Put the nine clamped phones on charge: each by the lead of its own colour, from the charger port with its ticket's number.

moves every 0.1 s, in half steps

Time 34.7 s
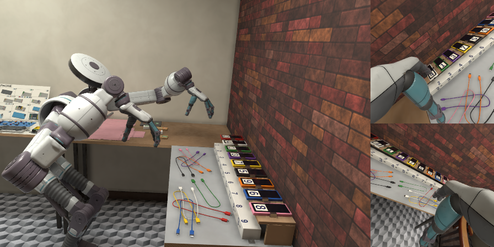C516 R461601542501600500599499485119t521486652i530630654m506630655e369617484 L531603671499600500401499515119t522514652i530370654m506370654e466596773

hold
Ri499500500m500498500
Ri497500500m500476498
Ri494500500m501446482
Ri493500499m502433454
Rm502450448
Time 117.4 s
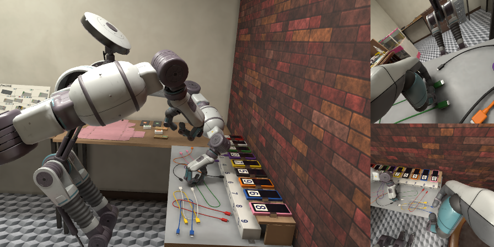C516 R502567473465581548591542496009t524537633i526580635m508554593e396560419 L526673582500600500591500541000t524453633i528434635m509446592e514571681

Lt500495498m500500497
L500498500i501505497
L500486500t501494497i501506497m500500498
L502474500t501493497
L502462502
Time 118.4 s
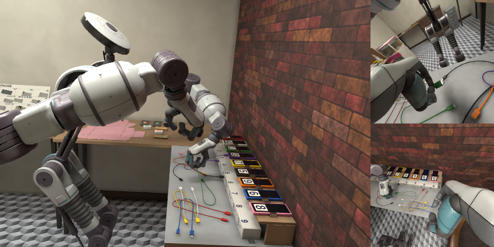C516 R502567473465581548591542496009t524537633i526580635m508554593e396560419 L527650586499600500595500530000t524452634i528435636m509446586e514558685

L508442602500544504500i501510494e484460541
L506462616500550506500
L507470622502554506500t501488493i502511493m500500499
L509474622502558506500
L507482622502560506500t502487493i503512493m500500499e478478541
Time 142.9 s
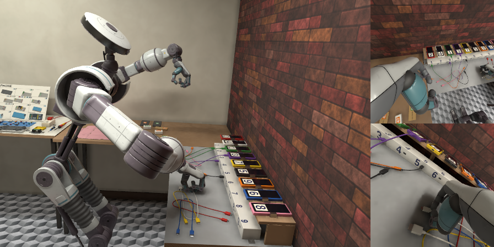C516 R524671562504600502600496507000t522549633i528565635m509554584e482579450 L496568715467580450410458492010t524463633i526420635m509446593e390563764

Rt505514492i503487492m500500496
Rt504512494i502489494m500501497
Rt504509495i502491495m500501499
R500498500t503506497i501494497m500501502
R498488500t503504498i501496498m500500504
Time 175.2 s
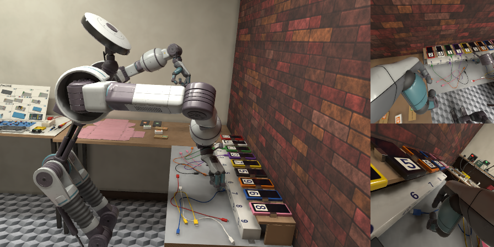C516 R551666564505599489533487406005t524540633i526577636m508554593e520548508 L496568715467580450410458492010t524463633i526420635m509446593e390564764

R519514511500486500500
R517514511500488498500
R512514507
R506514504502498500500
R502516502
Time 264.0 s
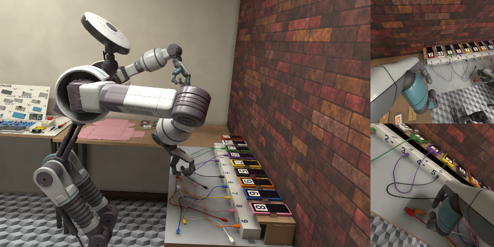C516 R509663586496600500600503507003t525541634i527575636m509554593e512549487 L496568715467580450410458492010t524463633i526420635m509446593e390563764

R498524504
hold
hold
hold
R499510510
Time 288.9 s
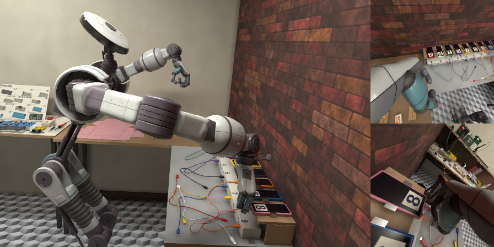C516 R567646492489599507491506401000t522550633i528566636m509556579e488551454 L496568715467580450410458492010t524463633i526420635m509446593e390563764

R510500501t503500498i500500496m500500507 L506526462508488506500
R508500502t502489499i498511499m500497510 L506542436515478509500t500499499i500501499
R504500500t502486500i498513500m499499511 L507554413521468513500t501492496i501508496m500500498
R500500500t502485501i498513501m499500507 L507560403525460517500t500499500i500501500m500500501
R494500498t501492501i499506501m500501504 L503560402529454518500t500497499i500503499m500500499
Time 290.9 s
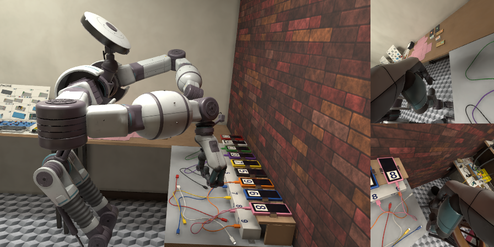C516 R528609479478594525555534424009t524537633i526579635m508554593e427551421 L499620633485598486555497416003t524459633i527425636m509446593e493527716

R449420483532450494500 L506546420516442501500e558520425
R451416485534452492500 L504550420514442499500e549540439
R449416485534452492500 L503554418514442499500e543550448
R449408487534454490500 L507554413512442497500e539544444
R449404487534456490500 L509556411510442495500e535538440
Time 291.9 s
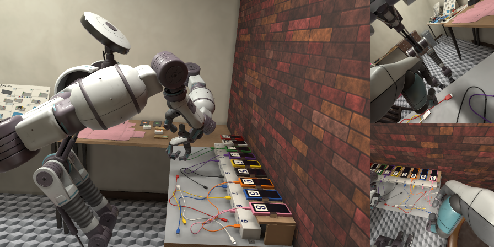C516 R502568472466581547591541495009t524537633i526579635m508554593e398564419 L502648593494600501600506494003t524459633i527425636m509446593e514545683

R498492500 L505558482500480496500
L503560490500488496500
L502560496500494498500
L500554500
L500544502
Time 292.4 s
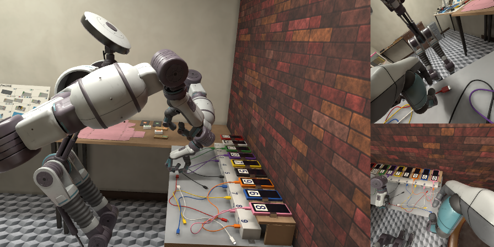C516 R501567472464581547591542497009t524537633i526579635m508554593e398564419 L502664590496600502600504505003t524459633i527425636m509446593e516555680

L500524500e502508496
Re494494498
hold
L500500502
hold
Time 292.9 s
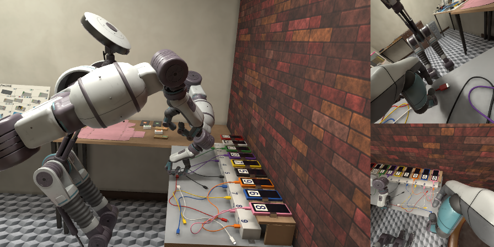C516 R501567472464580547591542497009t524537633i526579635m508554593e397563419 L503667590496600501600504505003t524459633i527425636m509446593e516556680

hold
hold
L500510506
L501522512498500500500
L501524510
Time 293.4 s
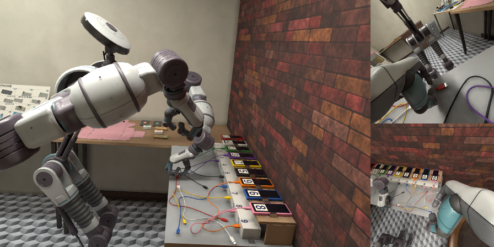C516 R501567472464580547591542497009t524537633i526579635m508554593e397563419 L503669592496600501600504505003t524459633i527425636m509446593e515558681

L500520506
L500518502
L500516500
L500508498
L500504500
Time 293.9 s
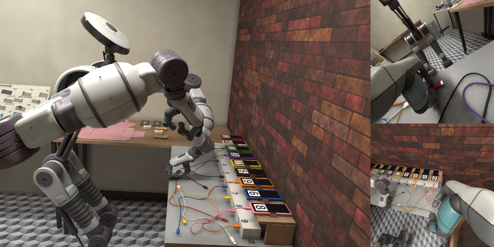C516 R501567472464580547591542497009t524537633i526579635m508554593e397563419 L503673593496600500600504505003t524458633i527425635m509446593e515561681

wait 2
L500498500t500496500i500503500
L500494500t500494500i500504500
Li501505500
Lt500496500i501505500
Lt500497500i501505500
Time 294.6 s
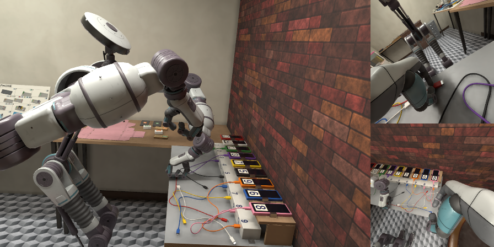C516 R502567472464580547591542497009t524537633i526579635m508554593e397563419 L503672593496600500600504505000t524453633i527429635m509446593e515560681

Lt500497500i500505500
Lt500497500
Lt501497498i501503498m500500499
Lt502488492i502511492m500500497
Lt503480487i504519487m500501496
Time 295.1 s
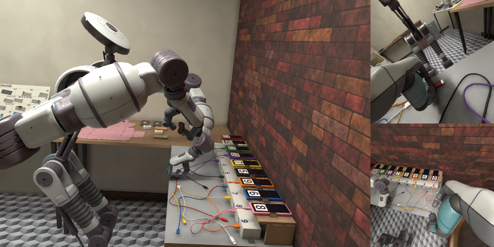C516 R501567472464580547591542497009t524537633i526579635m508554593e397563419 L503672592496600500600504505000t524451633i528433635m509446592e515560681

Lt504476485i505522485m500500496
Lt504477485m500500496
L500498500t504477485m500500496
L500486502t504476485i505522485m500500496
L500476506m500500496
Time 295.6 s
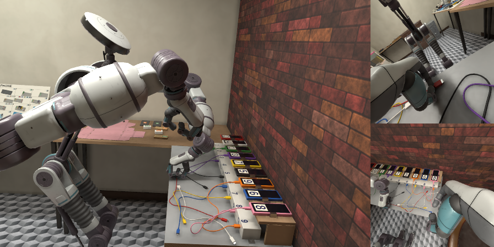C516 R502567472464580547591542497009t524537633i526579635m508554593e397563419 L503671593496600500600504505000t524451634i528434635m509446586e515559682

L501472522
L498474540500502500500t504476484i505523484m500500496
L497484562500504500500e482474545
L496494578500506500500
L497498584502510500500m500499498
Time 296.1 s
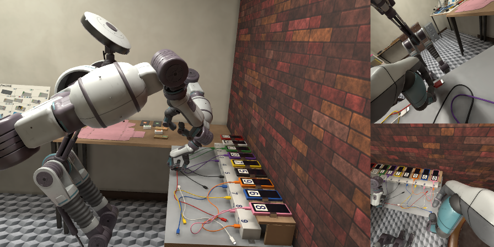C516 R501567472464580548591542497009t524537633i526579635m508554593e397562419 L502666605497600500600503502000t524451634i528434636m509446581e511553692

L497498584502510500500
L499496582502512500500
L499496584502512502500
L499494584502512502500
L501494584500514500500e463496558
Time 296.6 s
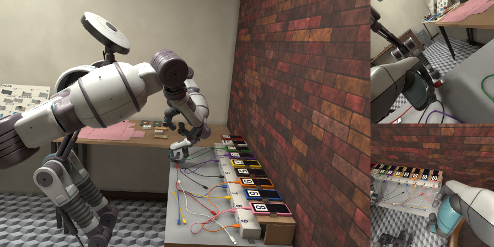C516 R501567472464580548591542497009t524537633i526579635m508554593e397562419 L502665628496600500600504491000t524451634i528434636m509445579e502550709

L501494584500514500500e457510562
L499496584502514500500e457506558
L499494584502514500500
L499494582502516500500e457506550
L499496582502516500500e451516555
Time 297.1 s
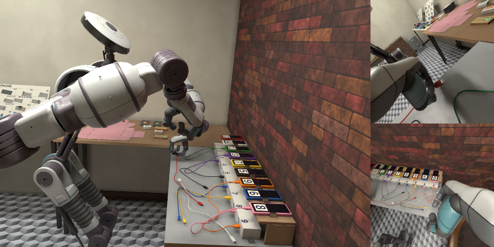C516 R501567472464580548591542497009t524537633i526579635m508554593e397562419 L501663651496600500597504478000t524451634i528434636m509445579e490551725

L501498584502514500500e453508549
L501496584502514500500
L501496584502514500500
L501496584502514500500
L503496584504512500500
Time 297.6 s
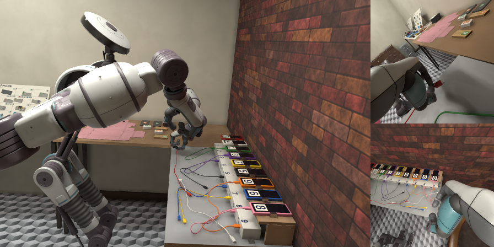C516 R501567472464580548591542497009t524537633i526579635m508554593e397562419 L501662674496600501594504465000t524451634i528434636m509445579e476552738

L503498584504512500500e456488534
L503498582502510500500e452488535
L501498582502510500500e448502535
L502496578502508498500e444516535
L500500564502506500500e454518529
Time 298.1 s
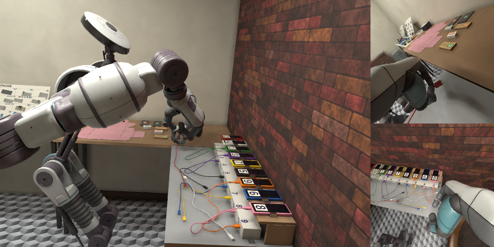C516 R501567472464580548591542497009t524537633i526579635m508554593e397563419 L501662696496600501590504456000t524451634i528434636m509445579e461552748

L503498546502504500500
L503500524
hold
L500500500
hold
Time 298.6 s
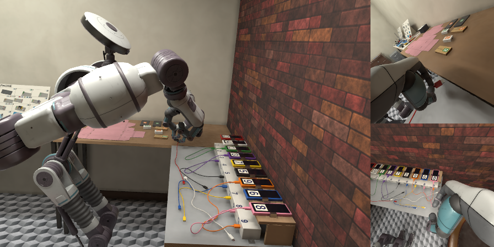C516 R502567472464580547591542497009t524537633i526579635m508554593e397563419 L502661703496600502589504455000t524451634i528434636m509445579e457553751

hold
L513498487500508500500
L527494474500514500500
L538492464500522502500
L542494460500530504500
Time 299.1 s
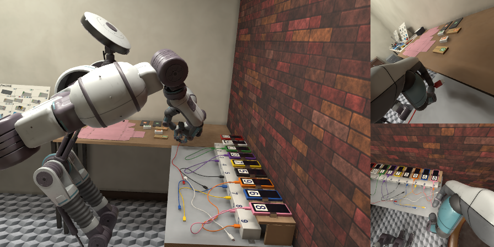C516 R501567473464580547591542497009t524537633i526579635m508554593e397562419 L506660698496600502584504446000t524451634i528434636m509445579e464552747

L542494460500534504500
L540494464498534504500
L538496466498534504500e546486465
L536498468498536502500
L536498468498536502500
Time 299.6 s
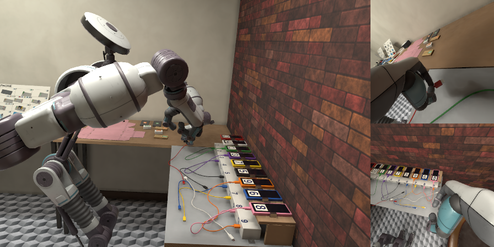C516 R501567472464580547591542497009t524537633i526579635m508554593e397563419 L517659689493600503562507422000t524451634i528434636m509445579e477550737

L536498470498534502500
L538502470498534504500
L540504470498534504500
L542506470498534502500
L544508471498534502500
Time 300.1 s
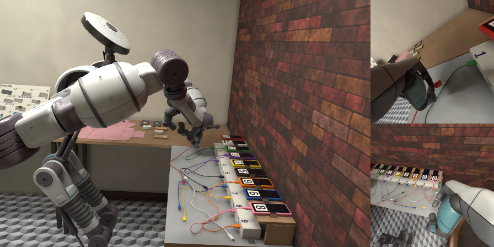C516 R502567472464580547591542497009t524537633i526579635m508554593e398563419 L528660680490599504534507406000t524451634i528434636m509445579e486549729

L545510473496530502500e528494468
L543512478496524500500
L543514482498516500500
L539518486498510500500
L541516490
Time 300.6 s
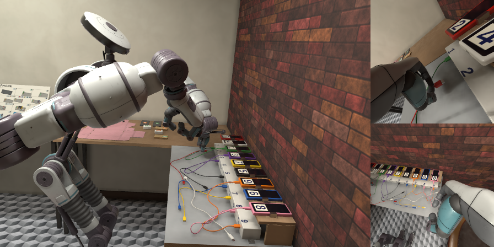C516 R501567472464580547591542497009t524537633i526579635m508554593e397562419 L540664675489599503514505401000t524451634i528434636m509445579e493549721

L542516492500502498500
L538516492
L532516492
L518508495
L506502500
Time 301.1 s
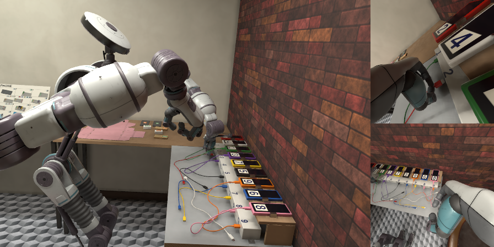C516 R502567472464580547591542497009t524537633i526579635m508554593e397562419 L549668673489599504513505401000t524451634i528434636m509445579e498552716

hold
hold
L502500500500506496500
L504498498500512492500
L504496500501514490500
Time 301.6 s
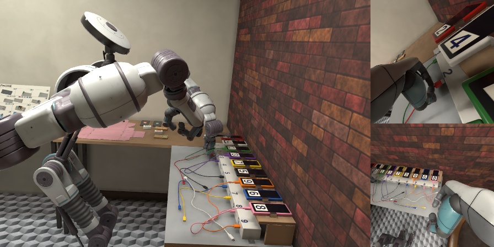C516 R502567472464580547591542497009t524537633i526579635m508554593e397562419 L549668673491600504510505401000t524451634i528434636m509445579e497552716

L504498502501514490500
L506500500500510494500
L506500500500506496500
L508498500
L510500499
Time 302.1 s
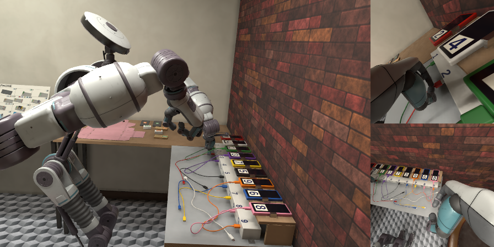C516 R501567472464580547591542497009t524537633i526579635m508554593e397562419 L551667673498600505501505400000t524451634i528434636m509445579e496551718

L512500499
L514500499
L518500501
L522500501e509494487
L524500501
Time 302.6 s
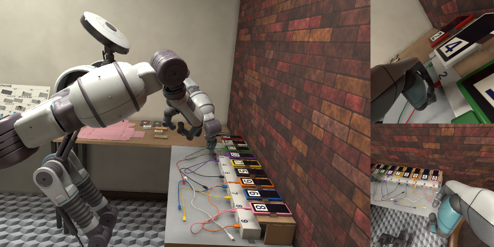C516 R501567473464581547591542497009t524537633i526579635m508554593e397563419 L554667673498600505502505400000t524451634i528434636m509445579e497551716

L524498501
L522498501
hold
Lt506475483m500499499
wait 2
L516498501t505482488i504516488m500501503
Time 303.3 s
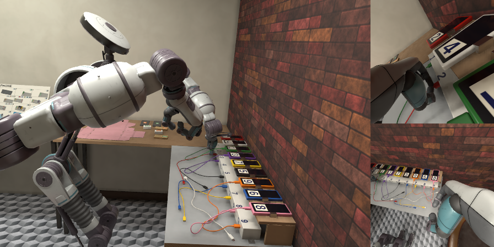C516 R501566472464581547591542497009t524537633i526579635m508554593e397563419 L554667673498600505502505400000t522451634i527434636m509444578e498551715

L512500501t503497495i501503495m500502509
L508500500t502507500i499492499m500501508
L506498500t502509500i499491500m500501508
L500496500t502509501i499490501m500500503
L494500500t500504500i499493501m500500503
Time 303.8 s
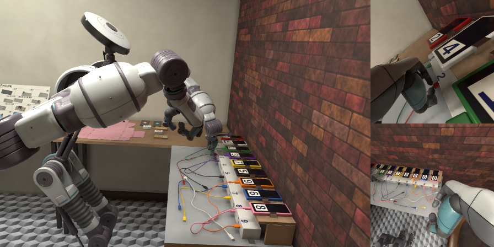C516 R502567472464580547591542497009t524537633i526579635m508554593e397563419 L555667673499600505501505400002t524458634i527425635m509446589e498550716

L490496501i500498500m500500504
L486486501i500501500
L478472501i500503500
L470460502i500502500
L464448502
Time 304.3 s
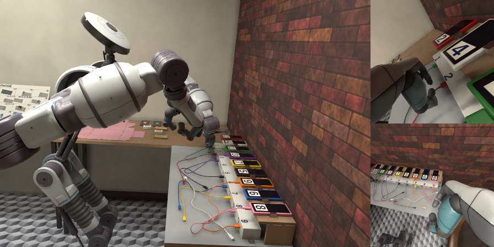C516 R502567472464580548591542497009t524537633i526579635m508554593e397563419 L550661673499600505502505400004t524459633i526424636m509446592e495547719

L458440496
L447434483500494502500
L438434461500484502500e496470498
L448462431500466502500e526488466
L465496406500450504500e554516435
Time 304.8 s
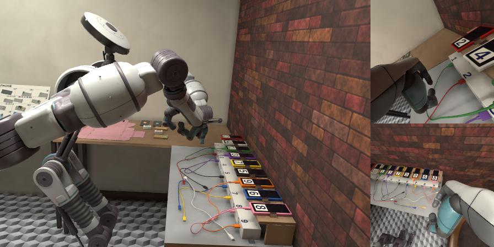C516 R501566473464580547591542497009t524537633i526579635m508554593e398563419 L536646665499600504514504401004t524459633i526425636m509446593e492540721

L476514401502440504500e560534427
L481516409502438504500e550536433
L481514417500438504500e541534442
L480514423498440504500
L480512427498440502500
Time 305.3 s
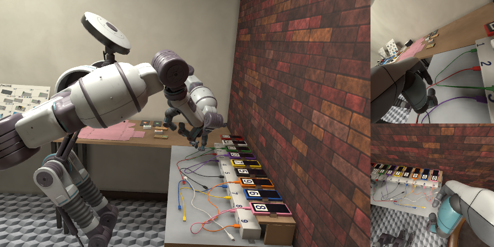C516 R502567472464580547591542497009t524537633i526579635m508554593e398563419 L530649641494600504564506424004t524459633i526425636m509446593e505549705

L484510427500438502500
L486514427500438504500
L486514427500440504500e511526479
L486512429500440502500e507522486
L484512429500438502500e504524492
